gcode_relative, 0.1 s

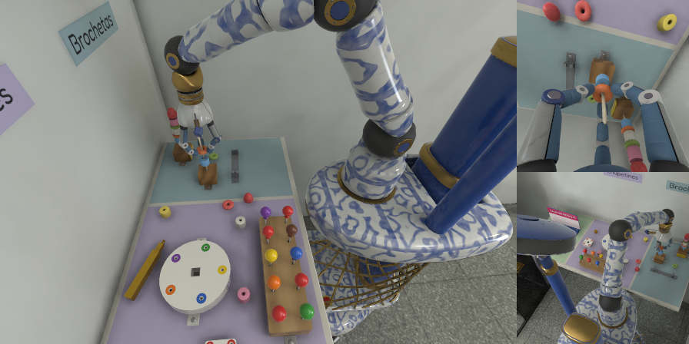R 526 -96 132, 1 0 -100, 96 -29 0, 28, tips 0 -23 146, 19 11 146, -18 10 146. Base. Camera 398 449 576, -5 -70 -71, -100 6 0

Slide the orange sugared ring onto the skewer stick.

G91 G1 X-0.6 Y0.0 Z-6.0 A0.0 B0.0 C0.0 S13.0
